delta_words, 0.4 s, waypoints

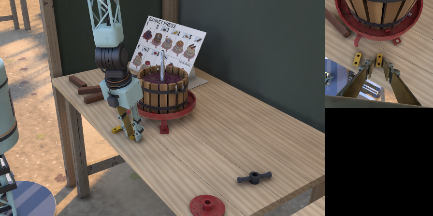R -107 741 1194, 16 97 20, 80 0 -60, 35. Camera 1531, 0 47 88, 100 0 0

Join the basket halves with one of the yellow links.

R left 3 up 17 near 4 open 1
